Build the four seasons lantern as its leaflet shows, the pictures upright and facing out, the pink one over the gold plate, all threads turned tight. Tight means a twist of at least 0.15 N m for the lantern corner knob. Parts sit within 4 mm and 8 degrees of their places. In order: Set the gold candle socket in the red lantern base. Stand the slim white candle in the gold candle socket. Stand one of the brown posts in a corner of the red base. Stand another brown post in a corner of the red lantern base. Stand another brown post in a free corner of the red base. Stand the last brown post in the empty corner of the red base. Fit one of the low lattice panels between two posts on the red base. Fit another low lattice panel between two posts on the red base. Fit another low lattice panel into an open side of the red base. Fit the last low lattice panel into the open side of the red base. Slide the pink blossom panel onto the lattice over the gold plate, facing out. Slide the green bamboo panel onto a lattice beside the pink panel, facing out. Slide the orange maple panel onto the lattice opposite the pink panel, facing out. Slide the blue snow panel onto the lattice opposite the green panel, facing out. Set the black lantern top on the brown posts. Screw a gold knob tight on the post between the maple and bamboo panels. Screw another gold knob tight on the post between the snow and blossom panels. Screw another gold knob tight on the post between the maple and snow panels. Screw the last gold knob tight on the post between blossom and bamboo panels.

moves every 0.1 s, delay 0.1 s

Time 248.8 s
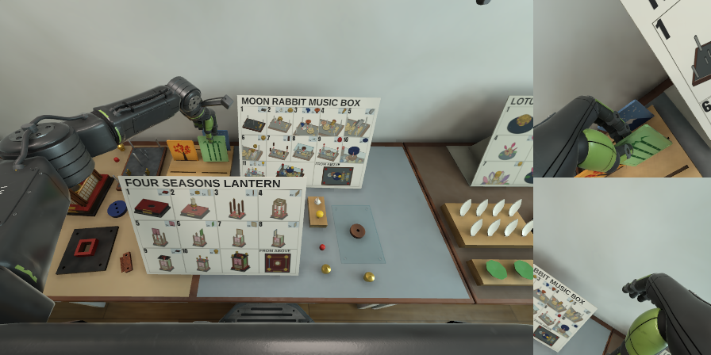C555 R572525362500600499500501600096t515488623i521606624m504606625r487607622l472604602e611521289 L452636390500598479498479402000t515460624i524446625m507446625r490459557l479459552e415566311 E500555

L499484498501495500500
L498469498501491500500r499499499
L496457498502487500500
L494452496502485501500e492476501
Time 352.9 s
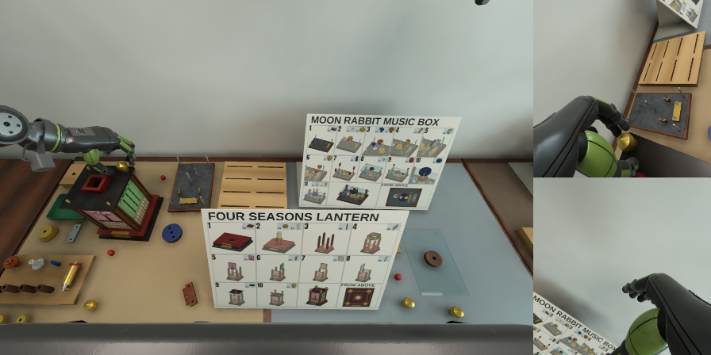C555 R572525363500600499500501600096t515488623i521606624m504606625r487607622l472604602e611521290 L405614344499600501435501424037t514480625i524427626m506428625r490460566l479461559e367548258 E500555

hold
L501499499
hold
hold
hold
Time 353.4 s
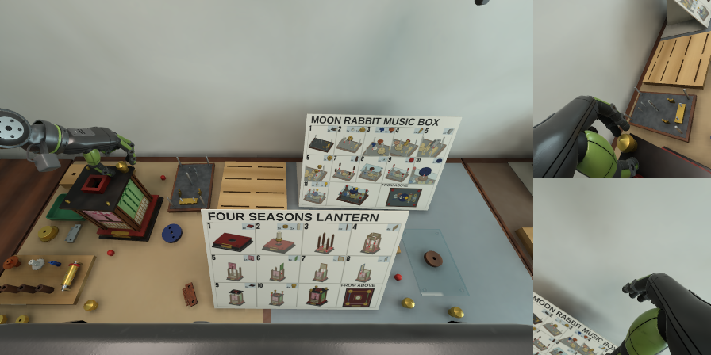C555 R572525363500600499500501600096t515488623i521606624m504606625r487607622l472604602e611521290 L405614344500600501435501424037t514480625i524427626m506428625r490460566l479461559e367548257 E500555

L501498498
hold
L501498499
hold
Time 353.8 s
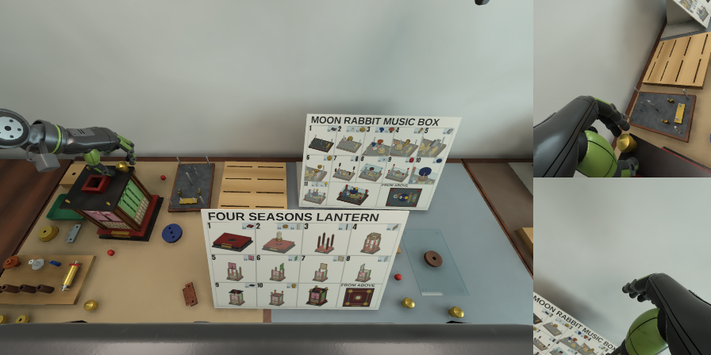C555 R572525363500600499500501600096t515488623i521606624m504606625r487607622l472604602e611521290 L405614344500600501435501424037t514480625i524427626m506428625r490460566l479461559e367548257 E500555

hold
L500499499500492501500
L500499499500479501500
L501499499500470500500
L501498498500468499500
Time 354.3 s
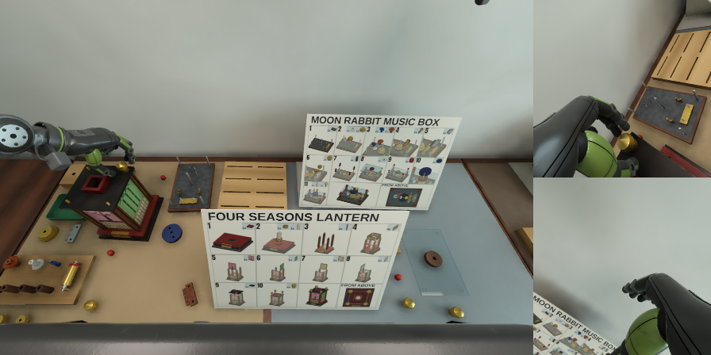C555 R572525363500600499500501600096t515488623i521606624m504606625r487607622l472604602e611521290 L405614344499600501457500410037t514480625i524427626m506428625r490460566l479461559e367548255 E500555

L501498499500467499500e500497501
L501499500501467500500
L501499500501464500500
L501500500500459500500
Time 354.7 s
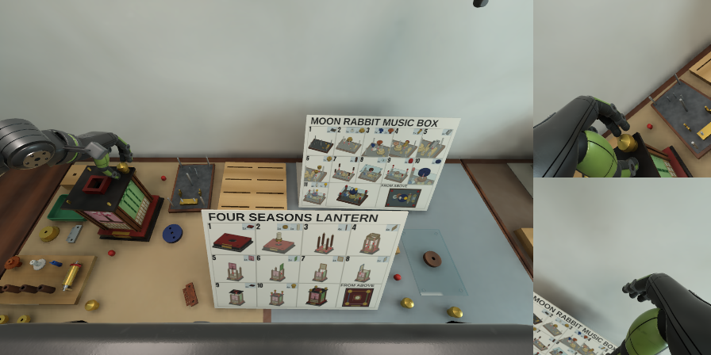C555 R572526363500600499500501600096t515488623i521606624m504606625r487607622l472604602e611522290 L405615344499600500505501400037t514480625i524427626m506428625r490460566l479461559e367548256 E500555

L500498500500454500500
L500498500501451500500
L500498500501449500500e516499546
L501499499500448500500
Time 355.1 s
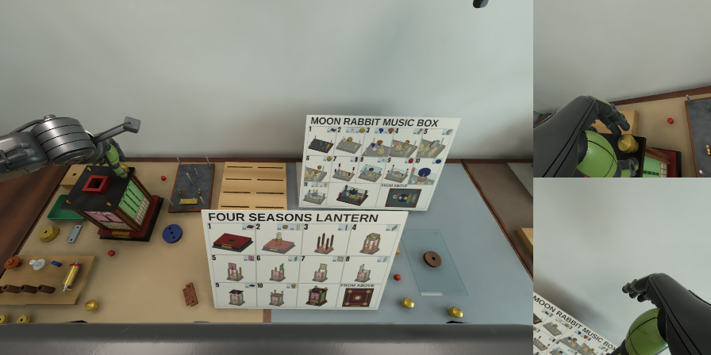C555 R572525363500600499500501600096t515488623i521606624m504606625r487607622l472604602e611521290 L405614344499600501569501427037t514480625i524427626m506428625r490460566l479461559e372548271 E500555

L500498499499448500500e524497548
L501499499499448499500
L500499499499448500500
L500499498499449500500e525505533
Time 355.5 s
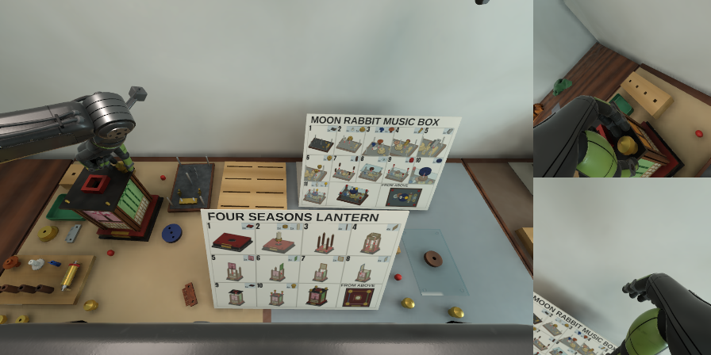C555 R572525362500600499500501600096t515488623i521606624m504606625r487607622l472604602e611521290 L404614344499600500600501495037t514480625i524427626m506428625r490460566l479461559e381549288 E500555

L501499499500449500500t501497500i500502500m500501500e524496529
L501499499500449499500t501493499i500504499m500503499r500500499e524486525
L500498499500453499500t500498500i500501500m500501500r499500500e521480520
L499498499500471500500i500501500m500501500
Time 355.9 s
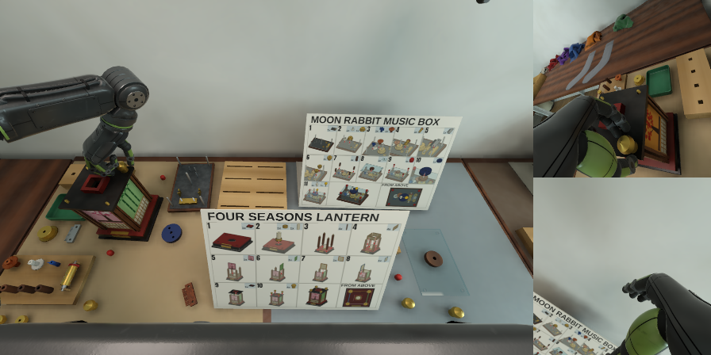C555 R572524362500600499500501600096t515488623i521606624m504606625r487607622l472604602e611521290 L405614344500600499577501563030t515475624i524430625m506430625r490460566l479461559e391544298 E500555

hold
L500499498t500501500
Lr501500500
hold
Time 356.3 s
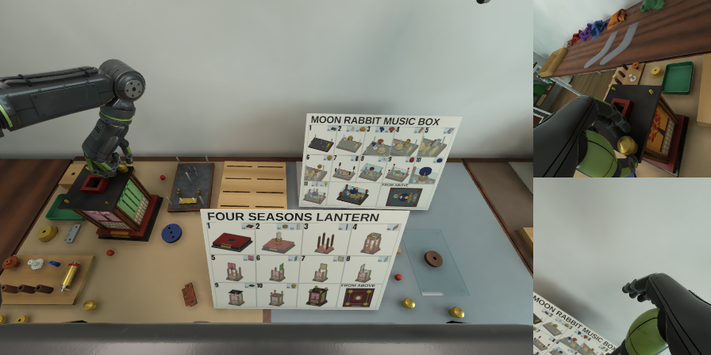C555 R572524362500600499500501600096t515488623i521606624m504606625r487607622l472604602e611521290 L405613344500600499572501570032t515477625i524430625m506430625r490460566l479461559e392543299 E500555

hold
L500500500
L499500500
L499500499
hold
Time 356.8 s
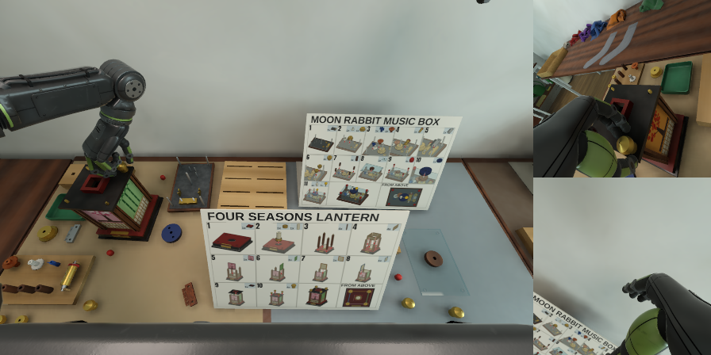C555 R572524362500600499500501600096t515488623i521606624m504606625r487607622l472604602e611521289 L404613344500600498572501570032t515477625i524430625m506430625r490460566l479461559e392543299 E500555

hold
Lt500498500i500501500
Lt500494500i500505500m501504500e502495501
L501498498501500500500
Lt500495500i500505500m500505500e502493501
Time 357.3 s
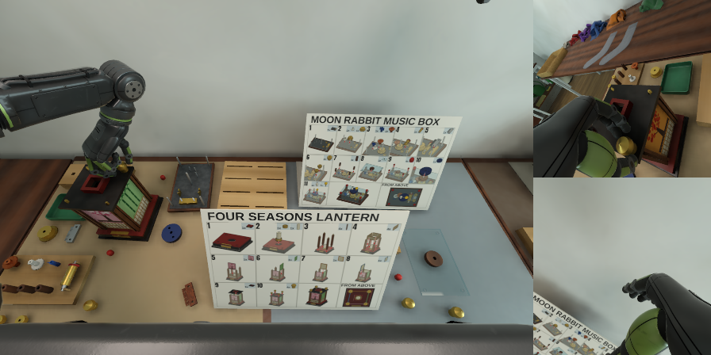C555 R572525362500600499500501600096t515488623i521606624m504606625r487607622l472604602e611521290 L404614344500600499572501570026t515474625i524433625m506432625r490460566l479461559e392542299 E500555

Lt500495500i500505500m500505500
L500499499500501500500t500500499i500505500m500505500
Lt500498499i500501500m500501500
L500499499500501500500t500492498i499502499m500501499r500500499
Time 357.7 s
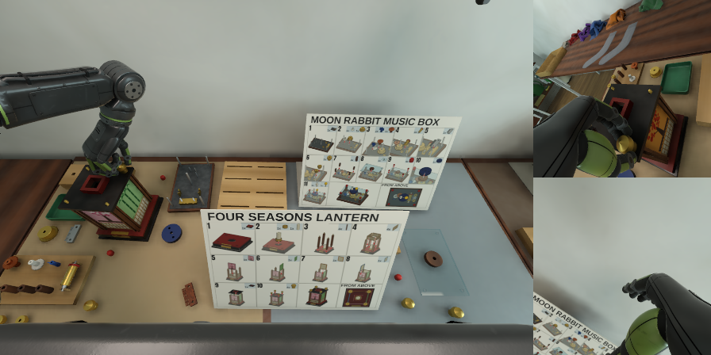C555 R572525362500600499500501600096t515488623i521606624m504606625r487607622l472604602e611521289 L405614344500600499572501569021t515473625i524438626m507437626r490460566l479461559e392541299 E500555

L500499499500504500500t501487497i499503499m500502499r500500497l500500497
L500499499500522500500t501486497i499505498m500505498e497492496
L500499499500540500500t501488497r500500497
L500499498500550500500t500489497i499506498r500500497l501499498
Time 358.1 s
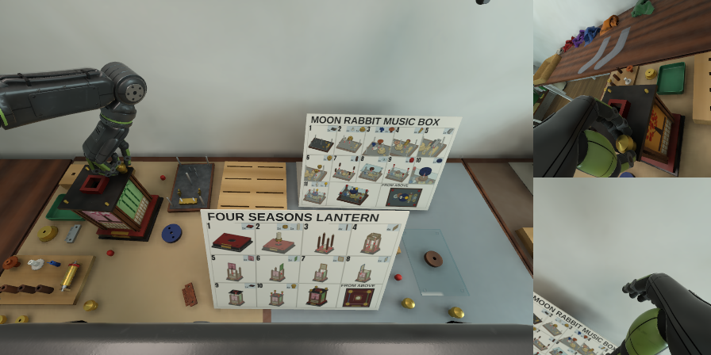C555 R572525362500600499500501600096t515488623i521606624m504606625r487607622l472604602e611521289 L405614344500600499581501559018t516470624i524437626m507436625r491460564l479461557e391539298 E500555

L500499498501551500500l501499498
L499499499501551501500r499500497l500499498
L499499499500551501500
L500499499500551500500m499506498r500499497l500500498
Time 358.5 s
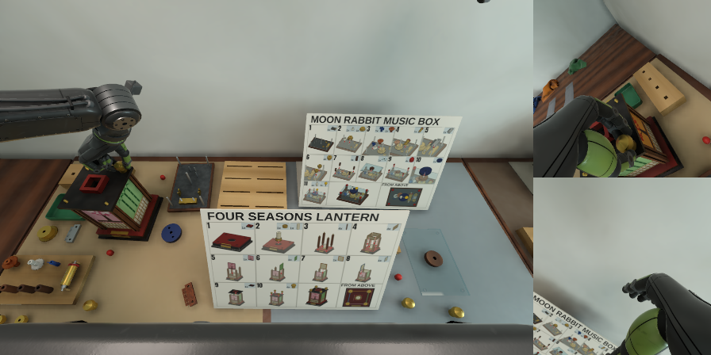C555 R572524362500600499500501600096t515488623i521606624m504606625r487607622l472604602e611521290 L405614344499600500598501479018t516469624i524437625m507436625r490460560l479459554e380537285 E500555

L501499499500551500500e473513457
L500499499500552500500t499489497r500499498l500499498
L499499499501550500500
L499499499501548500500
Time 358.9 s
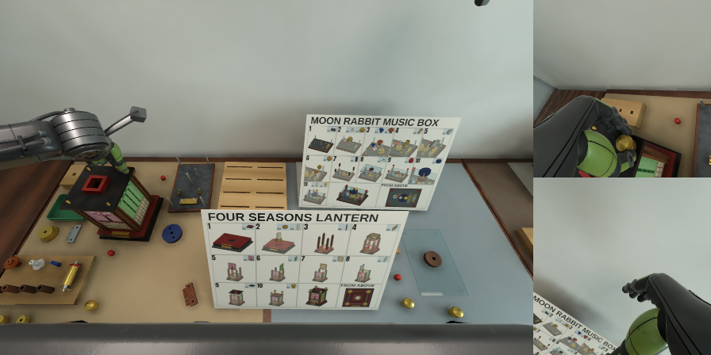C555 R572525362500600499500501600096t515488623i521606624m504606625r487607622l472604602e611522290 L405615344500600499556500417018t516469624i524437625m506436625r490459557l478459552e370543266 E500555

L499499499500546500500r500499499l500500499
L499499499500541500500
L499499499501536500500
L499499500500533499500r499499499
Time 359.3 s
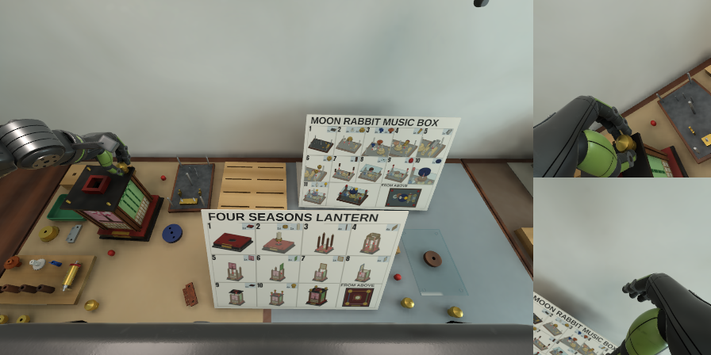C555 R572525363500600499500501600096t515488623i521606624m504606625r487607622l472604602e611521290 L405615344499600500495500400018t516469624i524437625m506436625r490458556l478458551e367546256 E500555

L499499500500532500500
L499499500500532500500
L500499499500532500500
L500499499500534500500e502503513
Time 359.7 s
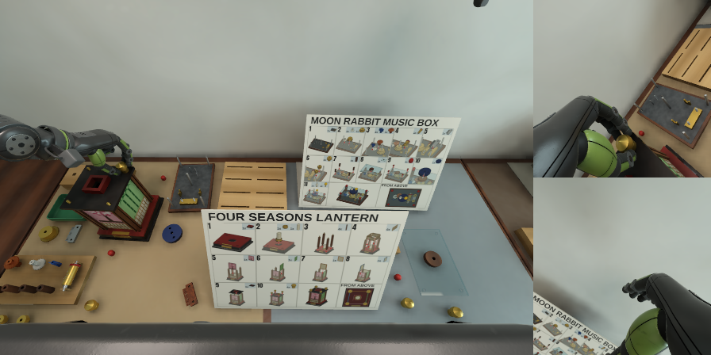C555 R572525363500600499500501600096t515488623i521606624m504606625r487607622l472604602e611521290 L405615344500600500455500411018t516469624i524437625m506436625r490457556l478458551e367546256 E500555

L501499499501537500500
L502499499501541500500
L502499499500545500500t498489497
L501499499500549500500
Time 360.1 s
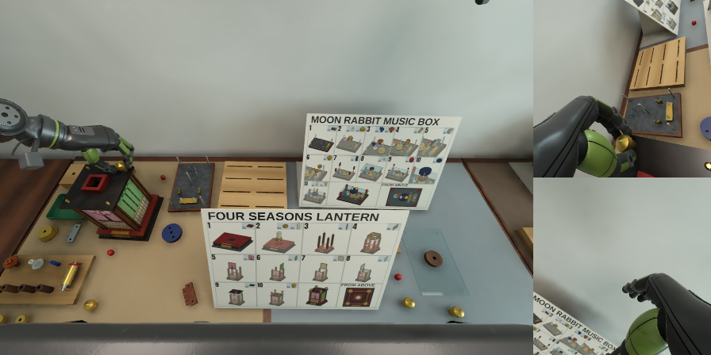C555 R572525363500600499500501600096t515488623i521606624m504606625r487607622l472604602e611521290 L405614344500600500412500453018t516469624i524437625m506436625r489457556l478458551e370546267 E500555

L501499499500551500500
L501499499500553501500
L501499499500553501500
L501498499500552501500e530500542
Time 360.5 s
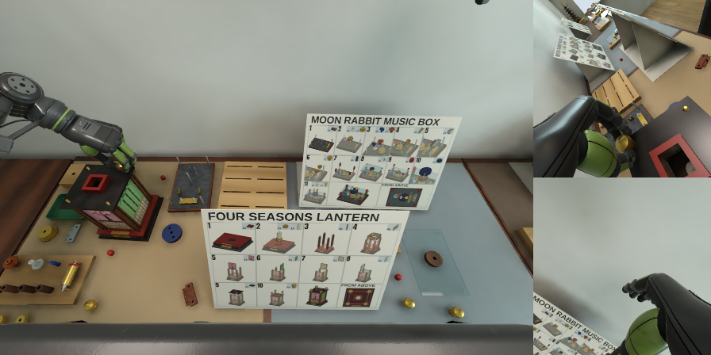C555 R572525363500600499500501600096t515488623i521606624m504606625r487607622l472604602e611521290 L405614344501600500401501516018t515469624i524437625m506436625r489457556l478458551e377548280 E500555

L501499499500552501500
L500499499500550501500t499491498i499505499m500505498
L500498498500534501500t499496499i500502499m500502499
L500498498500514502500t500501500i500499500m500499500
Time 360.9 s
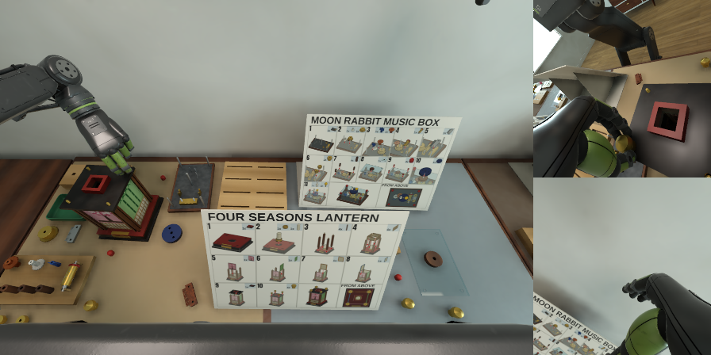C555 R572525362500600499500501600096t515488623i521606624m504606625r487607622l472604602e611521289 L405614344502600499445502583018t515470624i524437625m506436625r489457556l478458551e389549296 E500555

Lt500502500i500497500m500497500
Lt500504500i500495500m500495500
L500499499500499500500t500508500i500492500m500492500r500500503l500501503
L500499499500497500500m500495500r500501504
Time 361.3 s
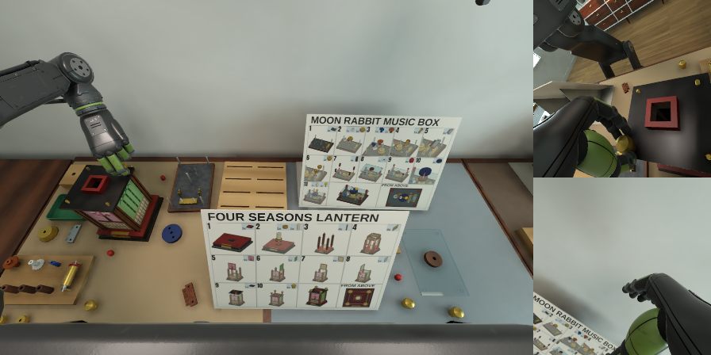C555 R572525362500600499500501600096t515488623i521606624m504606625r487607622l472604602e611521289 L405614344501600499449501586026t515473625i524433625m506432625r489457556l478459551e390549297 E500555

L500499499501482500500t500504500r500502507l501502506e493498494
L500499499501463500500m501500500
L499499498500452500500r500499503l500500503
L499500498500449499500r500500502l500500502e473500465
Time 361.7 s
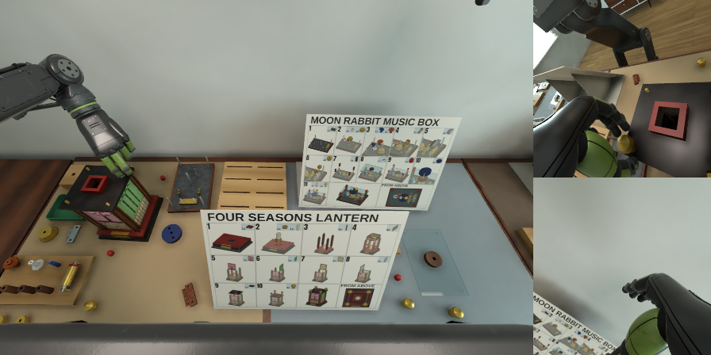C555 R572525362500600499500501600096t515488623i521606624m504606625r487607622l472604602e611521289 L405614344500600500422500563036t515479625i524428625m506428625r490459563l478461557e383549289 E500555

L500499499501448499500r500500502
L500498499501448499500r500501502
L501498499501448499500l501500501
L501498499500448499500e481496458
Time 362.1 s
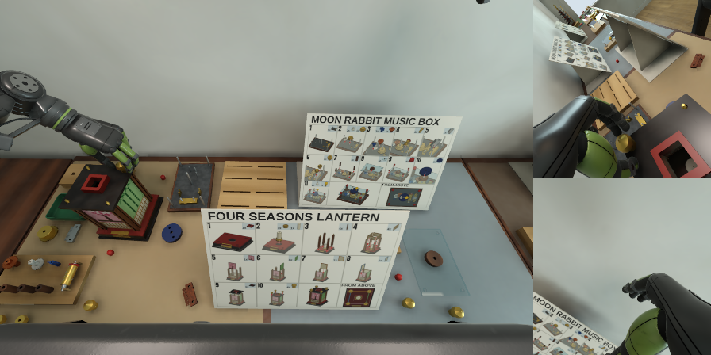C555 R572524362500600499500501600096t515488623i521606624m504606625r487607622l472604602e611521290 L405614344500600500400500492036t515479625i524428625m507428625r490459565l478461559e372548272 E500555

L501498499501452499500r500500501
L501498499501457500500
L501499499501465500500
L502498499501480499500
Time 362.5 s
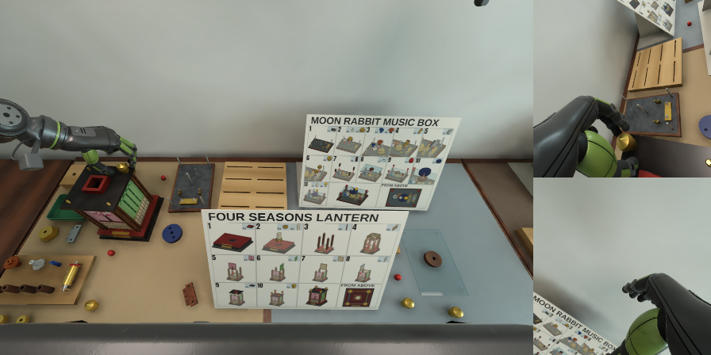C555 R572525363500600499500501600096t515488623i521606624m504606625r487607622l472604602e611521290 L405615344500600500428500431036t515479625i524428625m507428625r490459566l479461559e368547259 E500555

hold
L501499499500499500500
hold
hold
